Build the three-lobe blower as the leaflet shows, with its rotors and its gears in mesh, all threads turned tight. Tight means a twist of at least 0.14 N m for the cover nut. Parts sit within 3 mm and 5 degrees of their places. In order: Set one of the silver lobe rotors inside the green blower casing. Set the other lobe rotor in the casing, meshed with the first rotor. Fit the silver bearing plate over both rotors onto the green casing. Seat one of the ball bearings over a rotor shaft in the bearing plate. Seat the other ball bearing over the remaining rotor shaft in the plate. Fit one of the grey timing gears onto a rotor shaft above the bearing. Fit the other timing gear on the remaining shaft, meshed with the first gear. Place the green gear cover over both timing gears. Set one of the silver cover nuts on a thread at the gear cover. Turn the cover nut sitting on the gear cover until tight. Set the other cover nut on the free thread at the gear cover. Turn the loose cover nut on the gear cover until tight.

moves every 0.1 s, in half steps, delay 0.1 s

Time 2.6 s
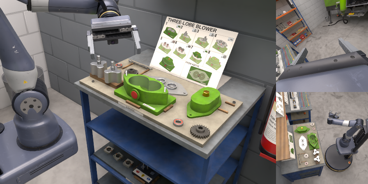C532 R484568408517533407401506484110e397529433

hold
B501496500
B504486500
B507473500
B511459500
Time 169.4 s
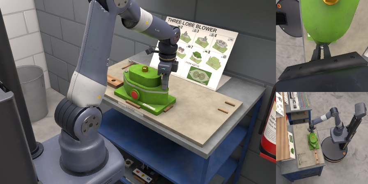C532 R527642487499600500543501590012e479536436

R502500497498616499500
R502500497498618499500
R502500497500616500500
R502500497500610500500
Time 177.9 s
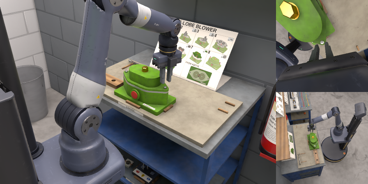C532 R527632487500600500588500548025e475534432

R486444489531498500536
R479468488541500506500
R477480488543498514500
R476482490541496522500
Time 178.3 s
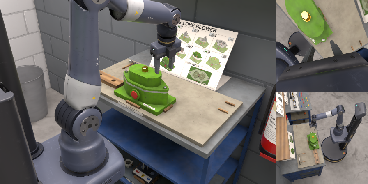C532 R524620485499598521588491547061e466530420

R477482488533496527500
R477482488528496531500
R480486490520496528500
R488492493511496521500
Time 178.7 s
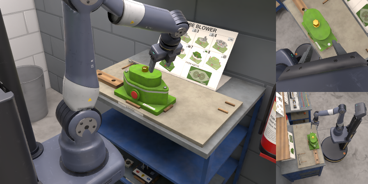C532 R519615483479586547588496547070e465529416

R495496497506496510500
hold
hold
hold
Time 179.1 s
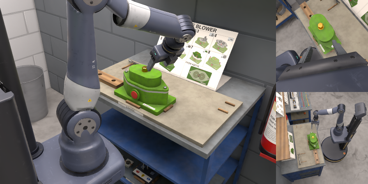C532 R517614483472582550587500549070e466529416

hold
hold
hold
hold
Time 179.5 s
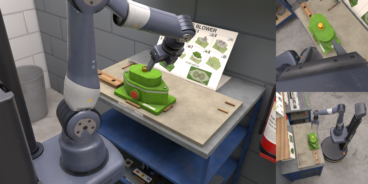C532 R517614482472582550587500549070e467529416

hold
hold
hold
hold
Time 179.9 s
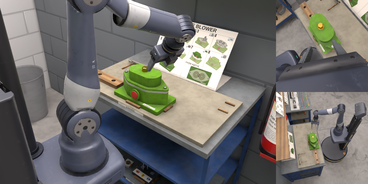C532 R517615482472582550587500549070e467529416

done
